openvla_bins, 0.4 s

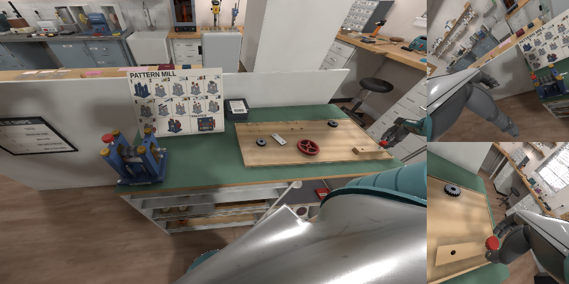R 733 0 600, 0 67 74, 64 -57 52, 42, tips 15 19 124, 24 76 125, 7 75 125. L -375 -44 115, 0 67 74, 50 64 -58, 96, tips 15 12 123, 21 -106 124, 4 -106 125. Base. Head -30 48. Camera 1378, 0 -67 -74

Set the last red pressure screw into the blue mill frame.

128 131 131 128 128 128 104 128 130 128 128 126 128 128 126 128 128 128 128 128 128 128 255 128 128 128 128 128 128 128 128 128 128 128 128 128 128
